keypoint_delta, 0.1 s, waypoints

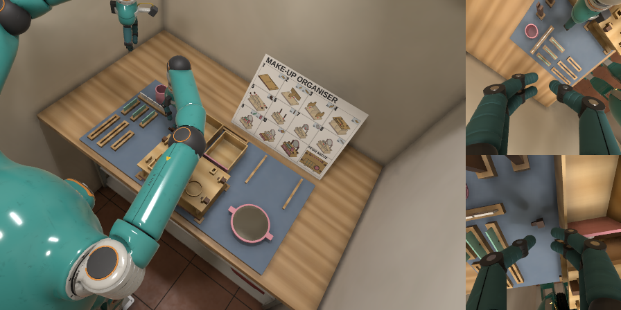R -50 934 713, -4 99 -10, 75 -4 -66, 22, tips 0 -20 145, 12 19 146, -12 18 146. L -195 695 810, -1 100 0, 8 0 -100, 16, tips 0 17 145, 12 -16 146, -12 -16 146. Base. Camera 1020, 15 84 53, 98 -17 0

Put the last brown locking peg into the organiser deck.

R490502507509500465537496507t500499500i500500500m500500500 L499500500501500504502500495t500500500i500500500m500501500 B500500500
